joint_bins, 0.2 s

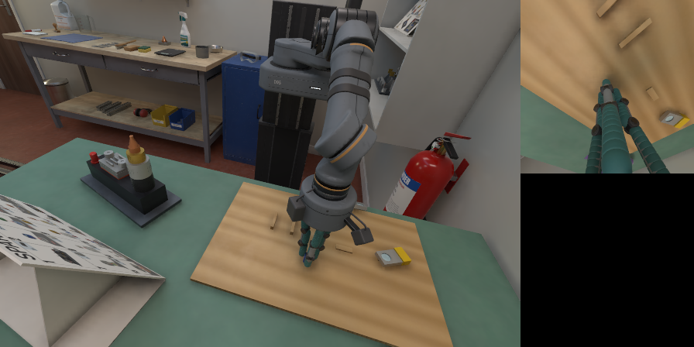R joints -52 45 75 54 -15 59 78, 646 179 33, 0 1 -100, -100 -4 0, 17. Torso joints 888. Base. Camera 1008 124 507, -78 -16 -60, -26 96 8

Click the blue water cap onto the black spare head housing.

125 133 116 136 127 133 124 22 128 128 128 128
